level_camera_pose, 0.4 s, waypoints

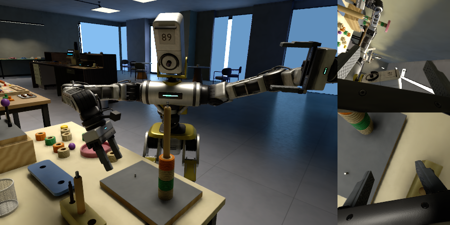R -170 337 593, 41 91 -11, -12 -6 -99, 72. L 316 34 597, -99 -2 11, 0 -99 -14, 110. Base. Camera 533, 1 28 96, 100 -2 0
R458584398541591489488494401072 L579508399401498511500401486110 B500500500

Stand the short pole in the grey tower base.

R431584383504600500516500401072
